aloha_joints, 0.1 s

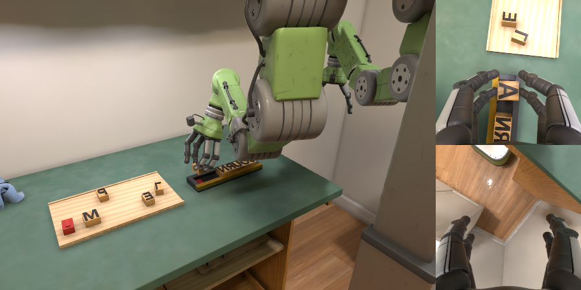R joints 31 -15 70 60 113 156 48, 433 -405 170, 0 0 -100, 82 57 0, 126, tips 18 -74 147, 18 74 147, -18 74 147, -18 -74 147. L joints -23 -3 42 64 95 147 -41, 471 141 79, -3 43 -90, 100 7 0, 32, tips 18 24 147, 18 -24 147, -18 -26 147, -18 26 147. Torso joints 765. Base. Camera -263 550 552, 75 -50 -44, -55 -83 0
[-0.394, -0.060, 0.737, 1.114, 1.667, 2.571, -0.709, 0.25, 0.018, 0.024, 0.147, 0.018, -0.024, 0.147, -0.018, -0.026, 0.147, -0.018, 0.026, 0.147, 0.535, -0.253, 1.227, 1.045, 1.981, 2.719, 0.835, 1.00, 0.018, -0.074, 0.147, 0.018, 0.074, 0.147, -0.018, 0.074, 0.147, -0.018, -0.074, 0.147, 0.765, 0.000, 0.000, 0.000]

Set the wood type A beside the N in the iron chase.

[-0.477, -0.009, 0.683, 1.094, 1.698, 2.555, -0.644, 0.26, 0.018, 0.024, 0.147, 0.018, -0.024, 0.147, -0.018, -0.017, 0.144, -0.018, 0.016, 0.144, 0.535, -0.254, 1.227, 1.046, 1.981, 2.720, 0.834, 1.00, 0.018, -0.074, 0.147, 0.018, 0.074, 0.147, -0.018, 0.074, 0.147, -0.018, -0.074, 0.147, 0.765, 0.000, 0.000, 0.000]
